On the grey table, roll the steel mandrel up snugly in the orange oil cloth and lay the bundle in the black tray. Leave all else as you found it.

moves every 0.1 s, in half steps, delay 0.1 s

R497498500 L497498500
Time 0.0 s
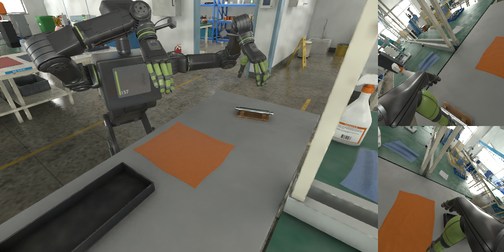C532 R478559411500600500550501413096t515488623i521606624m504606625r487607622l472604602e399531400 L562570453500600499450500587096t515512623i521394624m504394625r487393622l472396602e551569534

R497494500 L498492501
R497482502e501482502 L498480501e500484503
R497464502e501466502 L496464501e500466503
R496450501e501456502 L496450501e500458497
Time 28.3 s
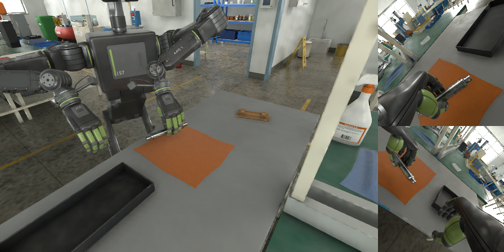C532 R423599384499600501580501440039t515520624i521574625m504575625r488575622l472577609e327549404 L479604410499600500449499586020t515472624i521437625m504437625r488437622l473440609e523517467

B501485525
B503474542
Lt498480494 B504465555
B504459564
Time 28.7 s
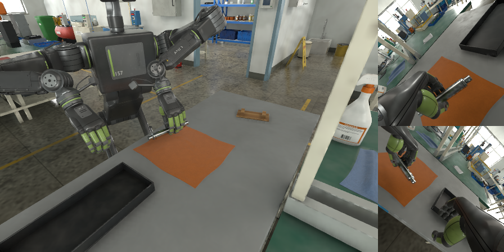C532 R428599381499600500585501448039t515520624i521574625m504575625r488575622l472577609e331549388 L481604411499600500442499581020t515472624i521437625m504437625r488437622l473440609e519517473

B504458566
B504461563
B504466554
B503475541
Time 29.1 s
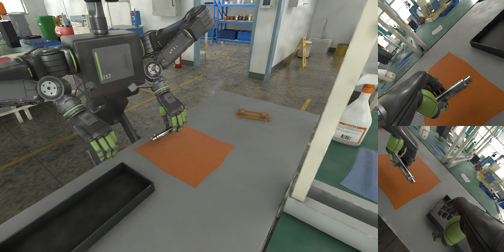C532 R435599373499600501593501463039t515520624i521574625m504575625r488575622l472577609e338549368 L482604413500600501429499570020t515472624i521437625m504437625r488437622l473440609e511517480

B502485524
hold
hold
hold
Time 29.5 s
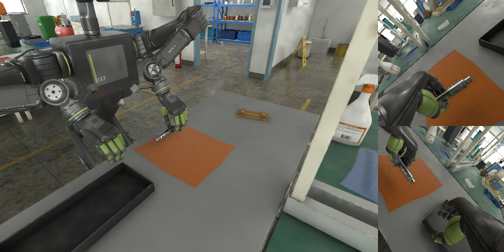C532 R440599371499600501596501471039t515520624i521574625m504575625r488575622l472577609e343549357 L484604414499600500423499564020t515472624i521437625m504437625r488437622l473440609e507517483

hold
hold
hold
hold
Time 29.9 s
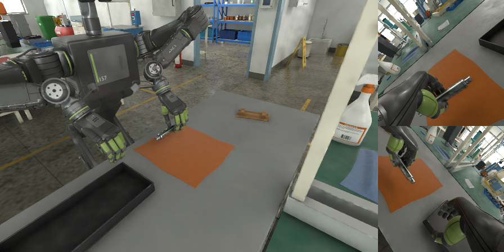C532 R440599371499600501596501471039t515520624i521574625m504575625r488575622l472577609e343549357 L484604414499600500423499564020t515472624i521437625m504437625r488437622l473440609e506517483

hold
L501504504
L501514504
L501528504
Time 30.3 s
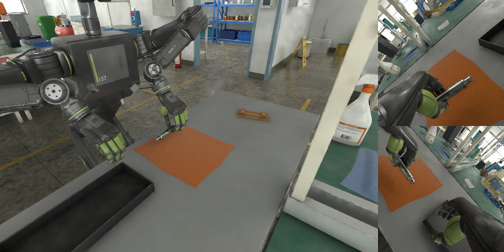C532 R440599371499600501596501471039t515520624i521574625m504575625r488575622l472577609e343549357 L484605414499600500423499564020t515472624i521437625m504437625r488437622l473440609e507519482

L503534505t500480494
L502530506
L501520504
L501508504
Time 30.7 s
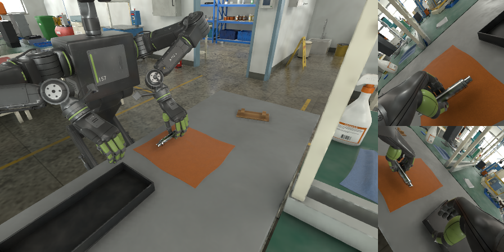C532 R440599371499600501596501471039t515520624i521574625m504575625r488575622l472577609e343549357 L484613414499600500423499564020t515472624i521437625m504437625r488437622l473440609e508524480

hold
L500494503
hold
hold
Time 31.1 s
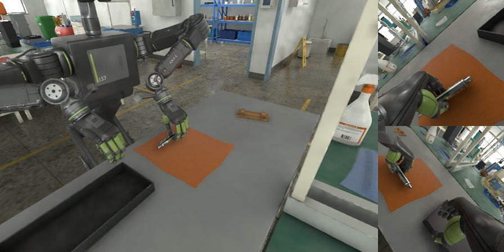C532 R440599371499600501596501471039t515520624i521574625m504575625r488575622l472577609e343549357 L484614415499600500423499564020t515472624i521437625m504437625r488437622l473440609e508524480

L497498500
L498502497
L499504498e492502489
L498504501
L500504503500500500500
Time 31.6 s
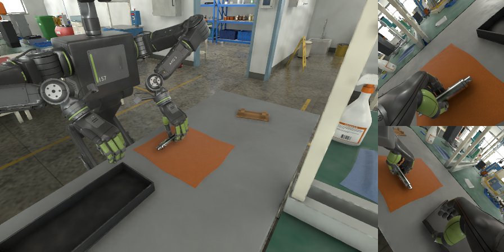C532 R440599371499600501596501471039t515520624i521574625m504575625r488575622l472577609e343549357 L484616414499600500423499564020t515472624i521437625m504437625r488437622l473440609e507525479

L500504503
L500506503
L500506503
L500494503
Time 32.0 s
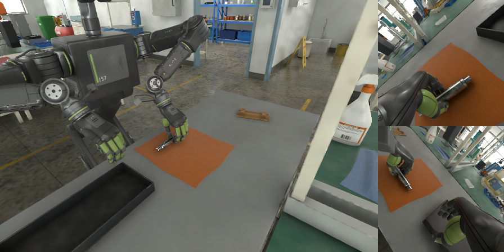C532 R440599371499600501596501471039t515520624i521574625m504575625r488575622l472577609e343549357 L484617414500600500423500564020t515472624i521438625m504438625r488437622l473440609e507526478

hold
hold
hold
hold
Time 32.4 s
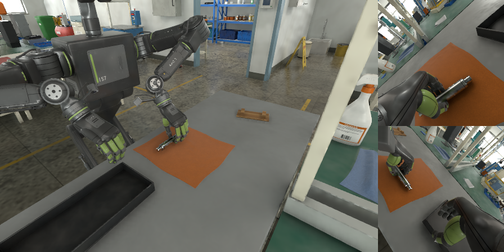C532 R440599371499600501596501471039t515520624i521574625m504575625r488575622l472577609e343549357 L484617414499600501423499564020t515472624i521437625m504437625r488437622l473440609e508526479

hold
L500498503t500488497i500505498m500504498r500501500
L500496503t500499500i500501500m500501500r500501500
L500494503t500502500i500498500m500498500r500498500l500498500
R501498504 L500492503t500501500i500499500m500499500r500499500
R505500511 L500486503t500502500i500497500m500497500r500497500l500496500
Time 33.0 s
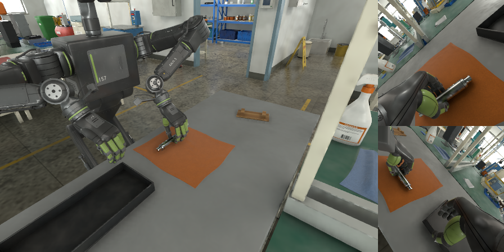C532 R440599371499600501596501471039t515520624i521574625m504575625r488575622l472577609e343549357 L484616414499600500423499564024t515475625i521436625m504436625r488437622l473439609e508526479

R512504524 L501482504t500499500i500500499m500499500r500499500l500499500
R520510542 L501474509t500510499i500489500m500488500r500487500l500488501
R530514557 L503466518t500508500r500490500l500488501
R536516565 L508470539r500490500l500489500
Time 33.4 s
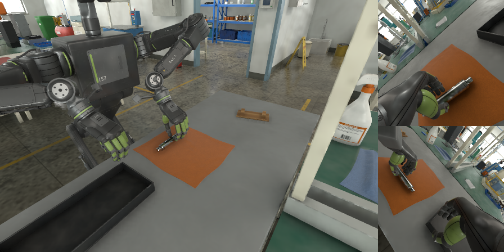C532 R442600375499600501596501471039t515520624i521574625m504575625r488575622l472577609e347549356 L484613414499600500423499564029t515476625i521433625m504433625r488433622l473435610e508524480

R536518568 L511478558500498500500t500501500m500498500r500497500l500493499e512476548
R535518571 L512488572e515482556
R537518570499498498500 L512494577500498500500t500498500i500501500m500501500r500501500l500499499e518490561
R534518566 L512498577
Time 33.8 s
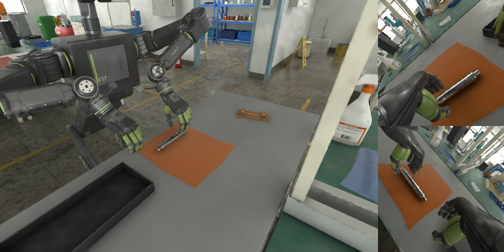C532 R450605390499600500596501471039t515520624i521574625m504575625r488575622l472577609e363553353 L486608425499600500422499563043t515482624i521424625m504424625r487423622l473422609e510519490

R531516559 L512502572t500498500i500499500e522514570
R523512547 L510502559500498500500t500499500i500501500m500501500r500501500e523530564
R515506531 L506500540e520534549
R506500515 L502498520e510520528
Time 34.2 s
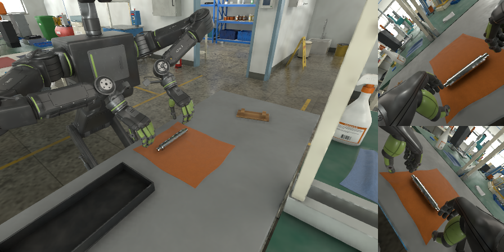C532 R457609403500600500596500472039t515520624i521574625m504575625r488575622l472577609e381557354 L489608441499600500422500562041t515481625i521425625m504425625r488425622l473423609e516524507

R500500503 Le503508508
hold
hold
hold
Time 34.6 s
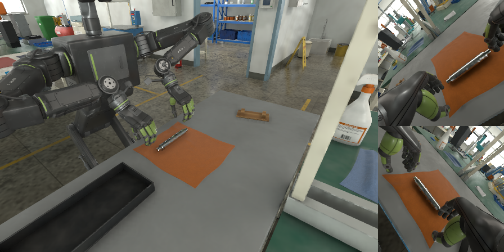C532 R458609404500600500596500472039t515520624i521574625m504575625r488575622l472577609e381557354 L489608443500600500422500562040t515481625i521426625m504426625r488425622l473423609e516525508

hold
hold
R497496502
hold
hold
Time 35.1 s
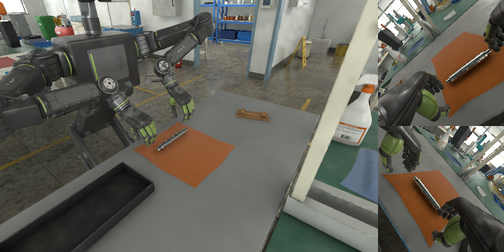C532 R457609404500600500596500472039t515520624i521574625m504575625r488575622l472577609e381557354 L489608443499600500422499562040t515481625i521426625m504426625r488425622l473423609e516524508

hold
R501504502 L498504501
R501514502 L497512500
R500524500 L499520498
R500530500 L499526498
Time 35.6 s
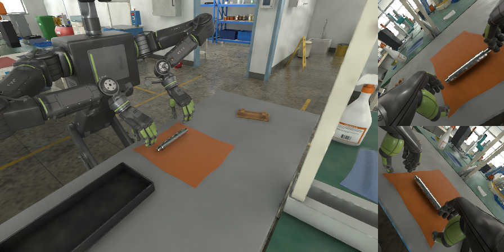C532 R458612404499600500596500472039t515520624i521574625m504575625r488575622l472577609e381559354 L489611442500600500422499562040t515481625i521426625m504426625r488425622l473423609e517527507

R500530500 L500526500
R498524501501500502500 L498520501
R498516501 L498514501500500500500
R498510501 L498510501
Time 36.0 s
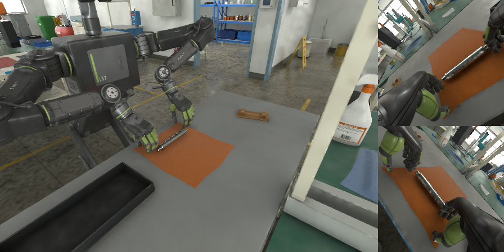C532 R458617403499600500596501472039t515520624i521574625m504574625r488575622l472577609e381561355 L489616442499600500422499562040t515481625i521426625m504426625r488425622l473423609e517530505

R498508501 L498508501
R498506501 L498506501
R498508501 L498504501
R498508501500500500500i500501500
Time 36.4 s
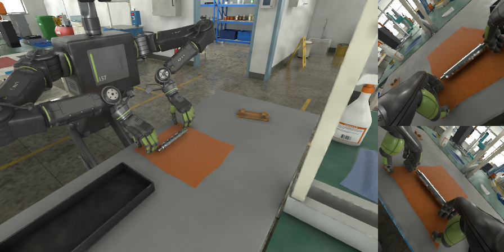C532 R458618404499600500596501472039t515520624i521574625m504574625r488575622l472577609e381562355 L489617442500600500422500562040t515481625i521426625m504426625r488425622l473423609e518531505

hold
Rt500499500 Li500500501
Rm499501501
Ri501501501 L501504502t500495500i500504501m500504501r500506500l499506500
R498506501 L503506500i500505500
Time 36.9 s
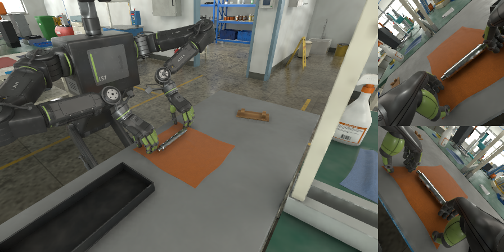C532 R458618404499600500596501472040t515519624i521574625m504574625r488575622l472577609e381562355 L490617442500600500422500562038t515480625i521427626m504427625r488426622l473424609e518532505

L503506498t500495500i500506500m500505500r500506500l500506500
Rt501500500 L502506499t500495500i500507500m500506500r500506500l500505500
R500506500t500505500i500495500m500495500r500495500l500495500 L502506499t500495500i500506500m500505500r500506500l500505500
R502506499i500494500 L503508500t500495500i500506500m500505500r500506500l500505500
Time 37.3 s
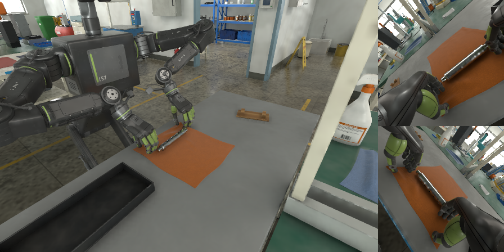C532 R458618404500600500596500472039t515519624i521573626m504574625r488575622l472577609e381562355 L490617441500600500422500562027t515475625i521433626m504433625r488433622l472431609e518532505

R504506499i500494500m500495500r500495500l500495500 L504508499t500495500i500507500m500505500r500506500l500505500
R504506499t500504500i500494500m500495500r500495500l500495500 L503506500t500495500i500506500m500505500r500506500l500505500
R503506500t500504500i500494500m500495500r500495500l500495500 L503506500t500495500i500507500m500505500r500506500l500504500
R503506500i500494500m500495500r500495500l500495500 L503508500t500494500i500507500m500505500r500506500l500504500
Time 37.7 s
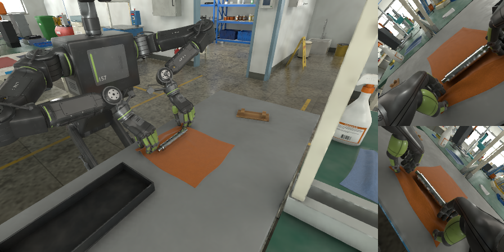C532 R459618403500600500596500472027t515524624i521566626m504566625r488567622l472569609e382562355 L492617440500600500422500562013t515469625i521441626m504440625r488442622l472438609e518532505

R503506500t500504500i500494500m500495500r500495500l500495500 L503506500t500494500i500507500m500505500r500506500l500504500
R504506499t500504500i500494500m500495500r500495500l500495500 L503508500t500493499i500507499m500505500r500506500l500504500
R503506498t500505500i500494500m500495500r500495500l500495500 L504508499t500493499i500508498m500505500r500506499l500504500
R502506499t500505500i500493500m500495500r500495500l500495500 L503506500t500494500m500505500r500506499l500504500
